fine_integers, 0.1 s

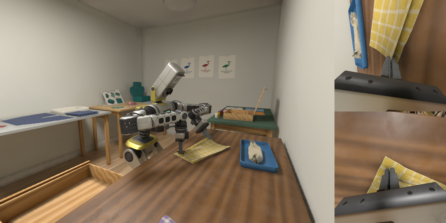R 326 -247 821, 1 2 -100, -28 96 2, 3. L 420 27 830, 67 -27 -69, -65 23 -72, 2. Base. Camera 669 -1086 1203, -45 88 -17, 89 46 0
32594,-24724,82105,-4463,30991,307,260,42034,2688,83027,-14532,20932,-9153,194,0,0,0

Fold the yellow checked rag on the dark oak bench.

32598,-24714,82107,-4470,31045,200,3360,42083,2774,82928,-14531,20932,-9153,1494,1,1,0
